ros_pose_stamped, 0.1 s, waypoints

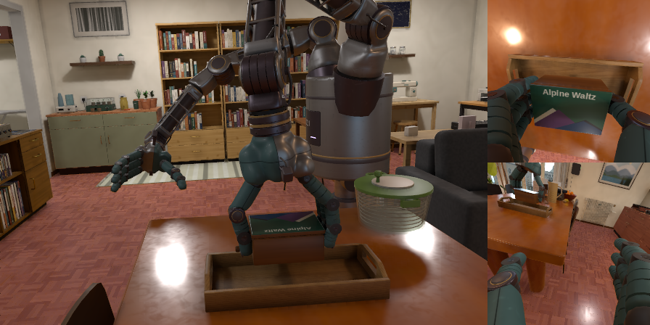R 842 106 103, 9 96 -26, 98 -4 20, 202, tips 0 -119 232, 37 117 234, 0 117 235, -37 117 234. L 541 734 118, -12 0 -99, 98 -13 -12, 145, tips 0 91 232, 37 -81 235, 0 -83 235, -37 -84 235. Camera 788 1448 466, -21 -95 -23, -97 23 -4
right_pose: {position: {x: 0.8425, y: 0.1056, z: 0.1027}, orientation: {x: -0.529, y: -0.594, z: -0.488, w: 0.360}}
right_gripper: {position: 0.2017}
right_thumb: {thumb_x: 0.0000, thumb_y: -0.1191, thumb_z: 0.2318}
right_index: {index_x: 0.0368, index_y: 0.1172, index_z: 0.2344}
right_middle: {middle_x: 0.0000, middle_y: 0.1167, middle_z: 0.2348}
right_ring: {ring_x: -0.0368, ring_y: 0.1170, ring_z: 0.2345}
left_pose: {position: {x: 0.5410, y: 0.7345, z: 0.1181}, orientation: {x: -0.749, y: -0.660, z: 0.045, w: 0.042}}
left_gripper: {position: 0.1453}
left_thumb: {thumb_x: 0.0000, thumb_y: 0.0911, thumb_z: 0.2321}
left_index: {index_x: 0.0368, index_y: -0.0806, index_z: 0.2346}
left_middle: {middle_x: 0.0000, middle_y: -0.0825, middle_z: 0.2346}
left_ring: {ring_x: -0.0368, ring_y: -0.0844, ring_z: 0.2346}

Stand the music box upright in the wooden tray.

right_pose: {position: {x: 0.8426, y: 0.1054, z: 0.1025}, orientation: {x: -0.528, y: -0.595, z: -0.487, w: 0.361}}
right_thumb: {thumb_x: 0.0000, thumb_y: -0.1201, thumb_z: 0.2315}
right_index: {index_x: 0.0369, index_y: 0.1174, index_z: 0.2347}
right_middle: {middle_x: 0.0000, middle_y: 0.1167, middle_z: 0.2349}
right_ring: {ring_x: -0.0369, ring_y: 0.1169, ring_z: 0.2345}
left_pose: {position: {x: 0.5404, y: 0.7361, z: 0.1148}, orientation: {x: -0.749, y: -0.660, z: 0.040, w: 0.043}}
left_gripper: {position: 0.1311}
left_thumb: {thumb_x: 0.0000, thumb_y: 0.0663, thumb_z: 0.2331}
left_index: {index_x: 0.0369, index_y: -0.0694, index_z: 0.2347}
left_middle: {middle_x: 0.0000, middle_y: -0.0713, middle_z: 0.2348}
left_ring: {ring_x: -0.0369, ring_y: -0.0731, ring_z: 0.2347}
